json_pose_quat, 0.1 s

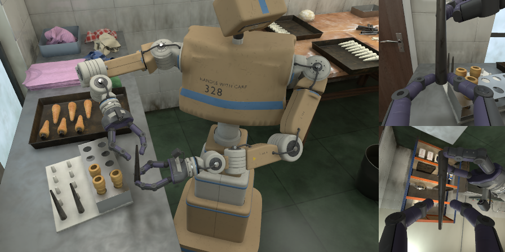R 490 -226 280, 59 66 -46, -77 63 -10, 27, tips 0 -22 146, 0 21 147. L 502 -217 185, 45 -89 -7, -89 -46 5, 16, tips 0 15 146, 0 -17 146. Base. Camera 1025 70 863, -75 -19 -63, -24 97 0
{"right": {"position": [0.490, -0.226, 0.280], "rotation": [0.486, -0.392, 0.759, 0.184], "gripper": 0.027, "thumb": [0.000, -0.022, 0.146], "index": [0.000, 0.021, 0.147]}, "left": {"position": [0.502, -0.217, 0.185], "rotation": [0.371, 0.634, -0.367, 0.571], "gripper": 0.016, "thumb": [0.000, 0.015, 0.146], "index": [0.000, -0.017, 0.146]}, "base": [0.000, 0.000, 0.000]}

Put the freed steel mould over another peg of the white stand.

{"right": {"position": [0.499, -0.217, 0.273], "rotation": [0.486, -0.391, 0.760, 0.184], "thumb": [0.000, -0.021, 0.146], "index": [0.000, 0.022, 0.147]}, "left": {"gripper": 0.000, "thumb": [0.000, 0.009, 0.144], "index": [0.000, -0.005, 0.142]}}
